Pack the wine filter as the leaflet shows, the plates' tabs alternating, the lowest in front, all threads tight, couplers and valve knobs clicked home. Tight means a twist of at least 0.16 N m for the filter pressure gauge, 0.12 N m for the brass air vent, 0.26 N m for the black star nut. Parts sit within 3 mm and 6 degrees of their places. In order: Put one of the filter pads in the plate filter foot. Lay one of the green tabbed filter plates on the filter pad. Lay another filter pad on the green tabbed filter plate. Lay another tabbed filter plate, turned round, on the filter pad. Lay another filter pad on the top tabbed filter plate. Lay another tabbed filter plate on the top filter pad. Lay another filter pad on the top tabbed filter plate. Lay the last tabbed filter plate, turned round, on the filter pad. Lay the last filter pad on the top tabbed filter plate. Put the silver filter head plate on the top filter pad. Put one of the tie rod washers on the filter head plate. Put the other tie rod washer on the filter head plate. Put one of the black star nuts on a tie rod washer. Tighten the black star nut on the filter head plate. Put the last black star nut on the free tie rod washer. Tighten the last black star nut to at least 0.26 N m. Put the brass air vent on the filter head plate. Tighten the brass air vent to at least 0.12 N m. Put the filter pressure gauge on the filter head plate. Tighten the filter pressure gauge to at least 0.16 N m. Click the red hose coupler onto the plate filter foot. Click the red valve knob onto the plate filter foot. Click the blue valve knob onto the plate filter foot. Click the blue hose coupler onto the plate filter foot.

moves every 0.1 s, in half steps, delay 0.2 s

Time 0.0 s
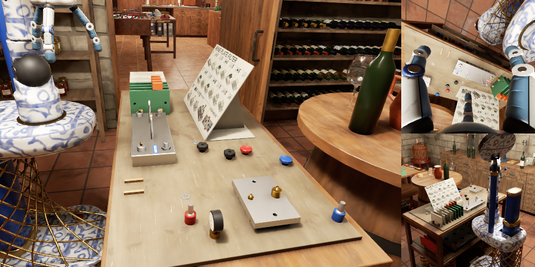C527 R418533411500600499487501599142t500418647i571541647m429541647e365481472

hold
B497499501
B490496503
B480491505
B470486508
B461483510
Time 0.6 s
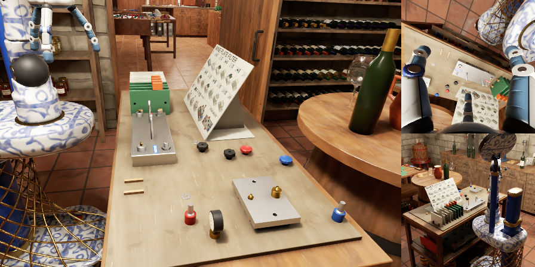C527 R416533411500600499486501599142t500418647i571541647m429541647e363481471

B455480512
B451478513
B449477514
B450478514
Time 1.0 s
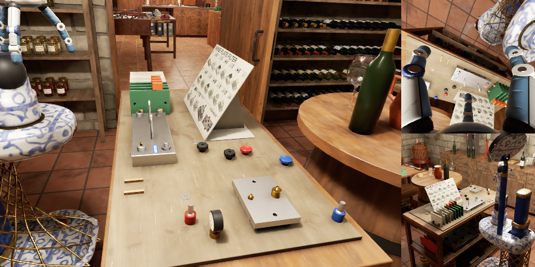C527 R403533403500600499483501599142t500418647i571541647m429541647e349481463

B452479513
B457481511
B464484509
B474489507
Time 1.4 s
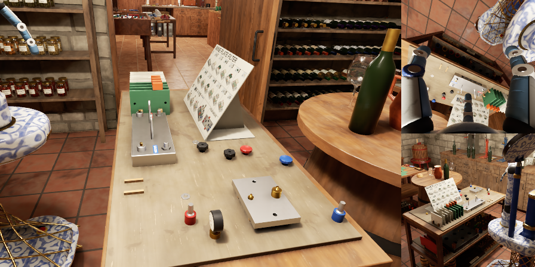C527 R386533394500600499479501598142t500418647i571541647m429541647e331481451

B484493505
hold
hold
hold
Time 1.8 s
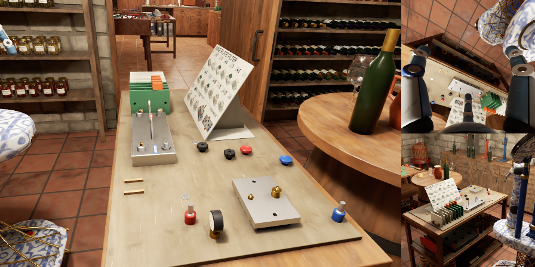C527 R379533389500600499478501597142t500418647i571541647m429541647e320481444

hold
hold
hold
hold
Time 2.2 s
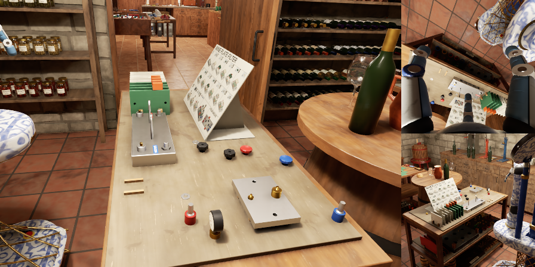C527 R379533389500600499478501597142t500418647i571541647m429541647e320481444

R504504522501510502500t500501500i499500500m501500500
R510508547502522503500t500507500i494497500m506497500
R519512576505536506500t500512500i490494500m510494500
R523516595506546508500t500511500i491494500m509494500
R526518610506552511500t500509499i491495499m509495499
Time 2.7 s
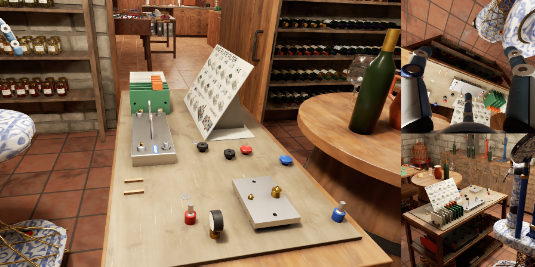C527 R380535395499600500488500599139t500422647i567539647m433539647e319481445

R527520617507554512500t500506500i491495500m509495500
R527522617510556513500t500505500i490495500m510495500
R527524617510556513500t500505500i490494500m510494500
R527524617510556513500t500507500i490494500m510494500
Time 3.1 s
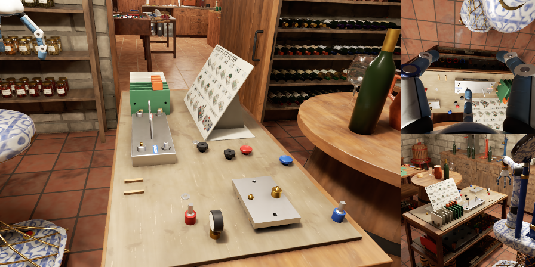C527 R386539418493600506526497597113t500434647i555532647m445532647e317481449

R528522619508556511500t500508500i490494500m510494500
R527524617508556511500t500508500i490494500m510494500
R525524618508556511500t500508500i490494500m510494500
R527524617508556511500t500508500i490494500m510494500
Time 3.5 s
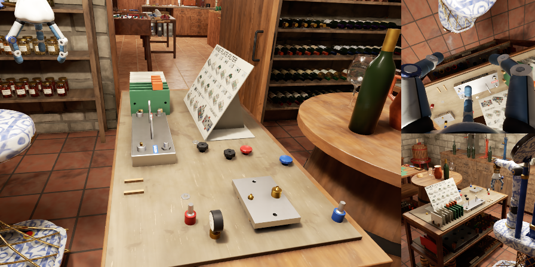C527 R391544443488598514562496578089t500442647i543525647m457525647e319481450

R527524617507556512500t500509500i489494500m511494500
R528526619506556511500t500510500i489494500m511494500
R528526619507556510500t500512500i489494500m511494500
R527526617506556508500t500512500i489494500m511494500
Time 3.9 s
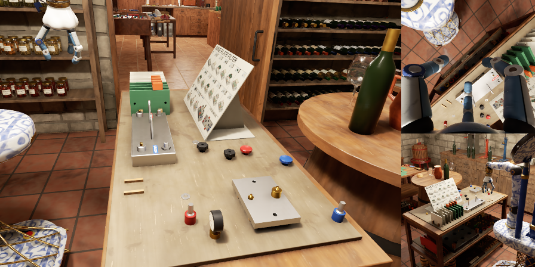C527 R396549468487596523588500547064t500453647i531518647m469518647e323481450

R527526617506556508500t500512500i495497500m505497500
R528528619505556506500t500513500i495497500m505497500
R527528617504556505500t500513500
R525526618502554503500t500504498i493496497m507496497
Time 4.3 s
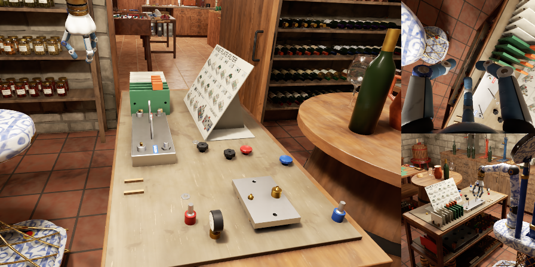C527 R402554493492595530599506509038t500467647i521512647m479513647e329482451

R525526618502554503500t500513494i480488490m520488490
R526528620501556502500t500501500i499499500m501499500e551518525
R528530619501556502500t500510498i492495496m508495496
R528530619500556500500t500495503i510506505m490506505
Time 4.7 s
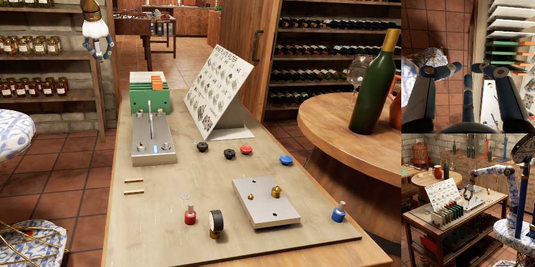C527 R407560517500595532595510470011t500480644i509505642m491506642e338485455

R526530620499556498500t500498502
R526530620496556495500
R526530620495556496500
R526532620495556494500
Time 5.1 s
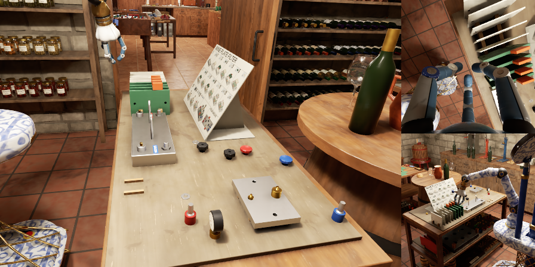C527 R413566542511595528576510435022t500479646i516509646m484509646e349490465

R528534619494554492500
R527532614493552490500
R526530605493546490500
R519526583494536492500
